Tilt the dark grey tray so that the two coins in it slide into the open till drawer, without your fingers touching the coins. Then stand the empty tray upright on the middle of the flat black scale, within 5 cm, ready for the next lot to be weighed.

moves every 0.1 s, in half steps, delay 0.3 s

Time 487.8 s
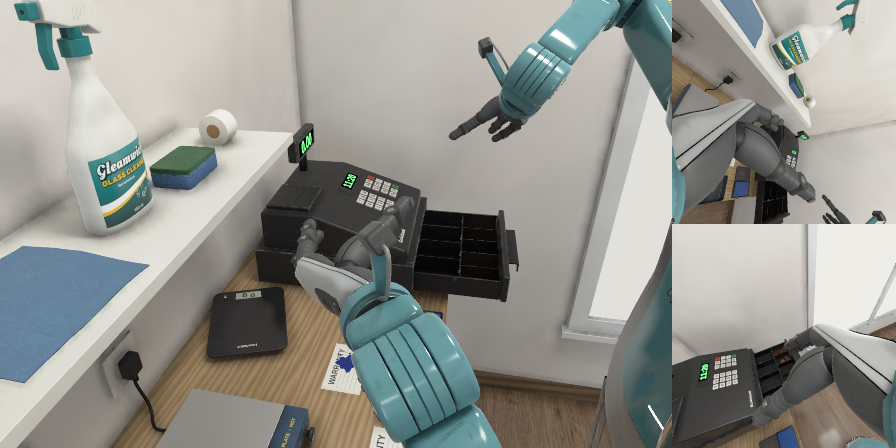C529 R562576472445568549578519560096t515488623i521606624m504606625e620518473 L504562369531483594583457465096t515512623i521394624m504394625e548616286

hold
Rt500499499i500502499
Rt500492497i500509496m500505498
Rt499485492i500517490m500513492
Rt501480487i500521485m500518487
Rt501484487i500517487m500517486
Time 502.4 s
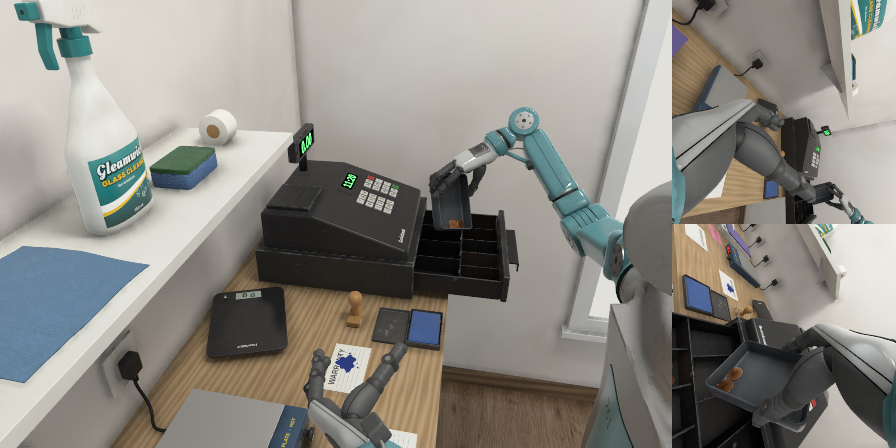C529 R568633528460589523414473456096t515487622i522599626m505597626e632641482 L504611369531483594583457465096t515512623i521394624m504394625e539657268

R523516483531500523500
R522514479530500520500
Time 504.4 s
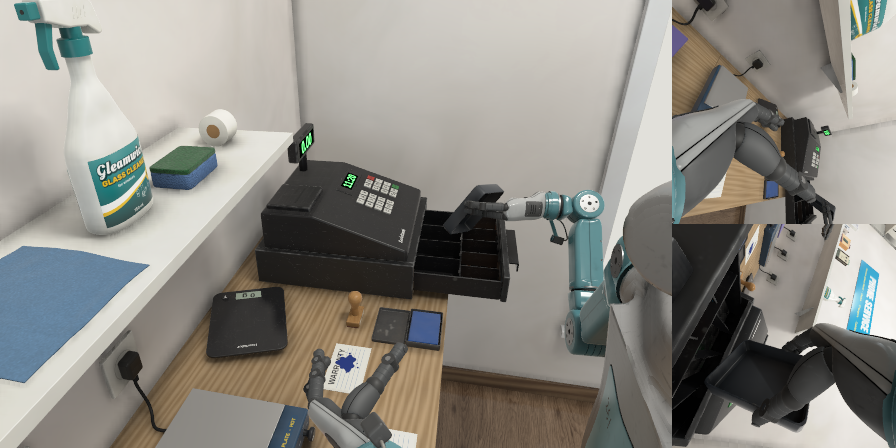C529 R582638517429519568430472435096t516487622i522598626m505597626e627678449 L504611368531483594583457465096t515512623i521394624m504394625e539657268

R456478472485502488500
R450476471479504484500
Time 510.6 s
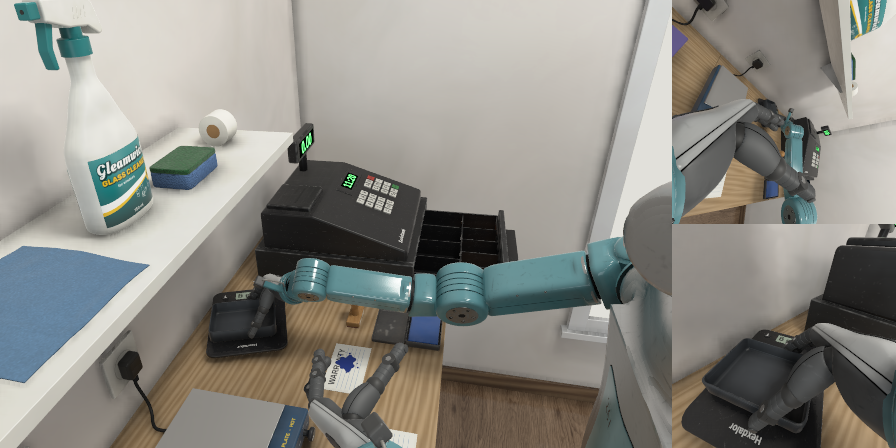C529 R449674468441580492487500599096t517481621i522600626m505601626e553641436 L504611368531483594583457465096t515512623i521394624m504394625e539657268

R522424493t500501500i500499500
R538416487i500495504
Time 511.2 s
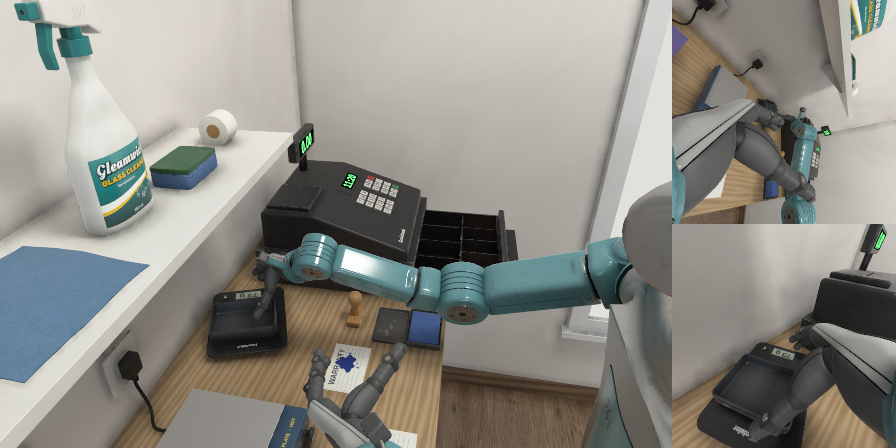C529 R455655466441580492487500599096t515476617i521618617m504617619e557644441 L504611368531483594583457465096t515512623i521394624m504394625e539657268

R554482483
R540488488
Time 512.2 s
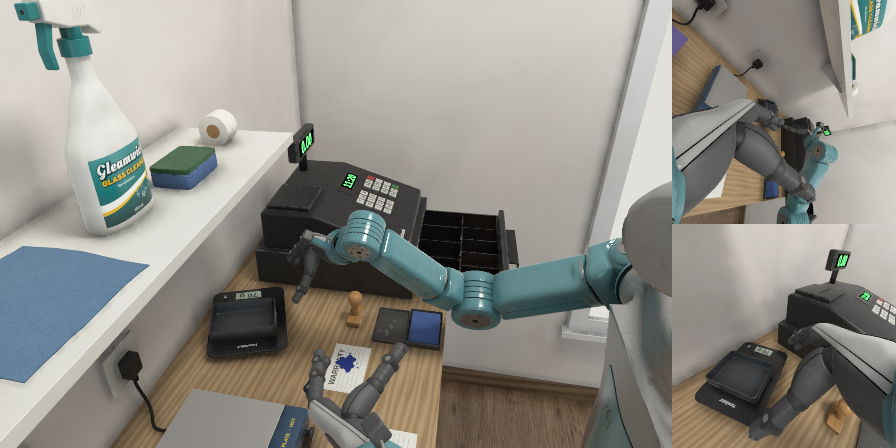C529 R474645460441581492487500599096t515477617i521617618m504617619e564652446 L504611369531483594583457465096t515512623i521394624m504394625e538657268

hold
hold
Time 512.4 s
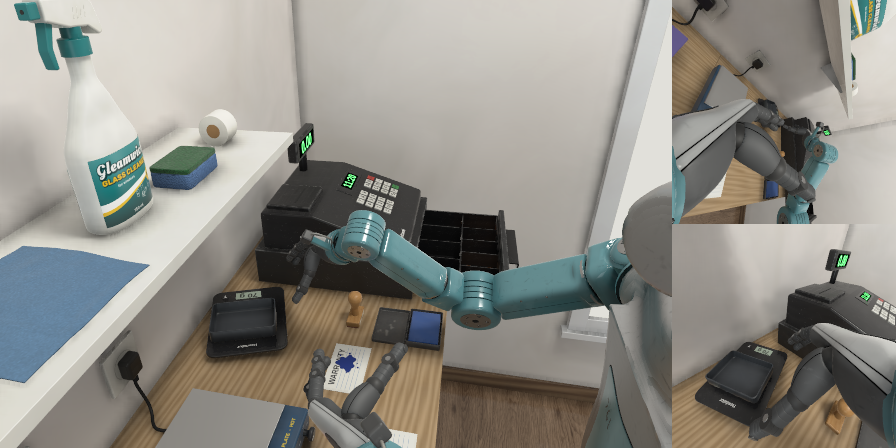C529 R474645460441581492487500599096t515477617i521617618m504617619e564652446 L504611368531483594583457465096t515512623i521394624m504394625e538657268

hold
hold
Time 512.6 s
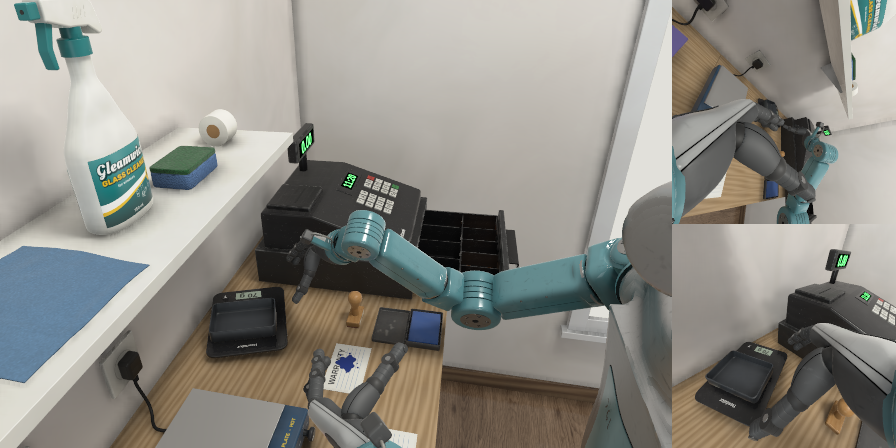C529 R474645460441581492487500599096t515477617i521617618m504617619e564652446 L504611368531483594583457465096t515512623i521394624m504394625e538657268

done
